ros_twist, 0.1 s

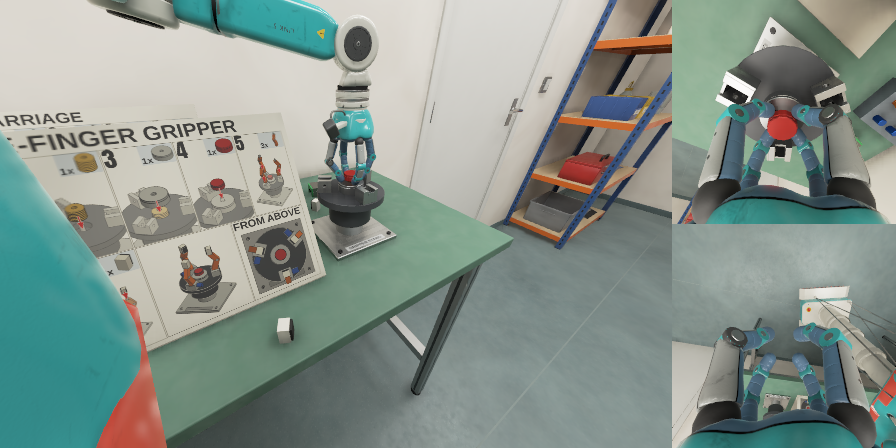R 398 -325 322, 0 0 -100, -67 75 0, 33, tips 0 -23 123, 23 0 123, 0 23 123, -23 0 123. L 489 357 143, 1 -1 -100, -90 44 -1, 29, tips 0 21 123, 23 0 123, 0 -22 124, -20 0 123. Base. Head 44 33. Camera 140 62 317, 60 58 -55, 70 -72 0

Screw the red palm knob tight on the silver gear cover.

right_twist: {linear: {x: 0.000, y: 0.000, z: 0.000}, angular: {x: 0.00, y: 0.00, z: 0.00}}
right_gripper: {position: 0.033}
right_thumb: {thumb_x: 0.000, thumb_y: 0.000, thumb_z: 0.000}
right_index: {index_x: 0.000, index_y: 0.000, index_z: 0.000}
right_middle: {middle_x: 0.000, middle_y: 0.000, middle_z: 0.000}
right_ring: {ring_x: 0.000, ring_y: 0.000, ring_z: 0.000}
left_twist: {linear: {x: 0.000, y: 0.000, z: 0.000}, angular: {x: 0.00, y: 0.00, z: 0.00}}
left_gripper: {position: 0.034}
left_thumb: {thumb_x: 0.000, thumb_y: 0.000, thumb_z: 0.000}
left_index: {index_x: 0.000, index_y: 0.000, index_z: 0.000}
left_middle: {middle_x: 0.000, middle_y: 0.000, middle_z: 0.000}
left_ring: {ring_x: 0.000, ring_y: 0.000, ring_z: 0.000}
cmd_vel: {linear: {x: 0.000, y: 0.000}, angular: {z: 0.00}}
head: {pan: 0.00, tilt: 0.00}
